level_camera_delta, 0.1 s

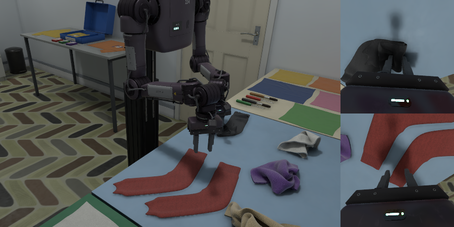R 128 552 835, 0 100 0, -98 0 -20, 41. L 231 628 1113, 11 99 2, -97 11 -21, 25. Base. Camera 1425, 1 45 90, 100 -2 0

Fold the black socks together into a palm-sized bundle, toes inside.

R500500500 L501506501501501501490 B500500500
